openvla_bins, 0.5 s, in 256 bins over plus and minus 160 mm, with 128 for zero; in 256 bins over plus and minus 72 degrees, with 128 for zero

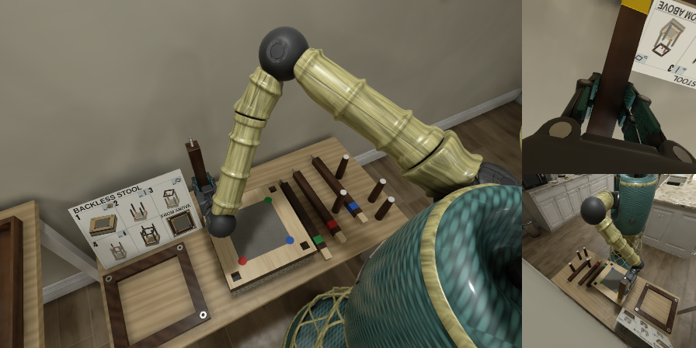R -207 31 1010, -39 -48 78, -91 33 -26, 38. Base. Camera 1181, 1 -60 -80

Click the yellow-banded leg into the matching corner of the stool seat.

128 134 137 128 128 128 63 128 128 128
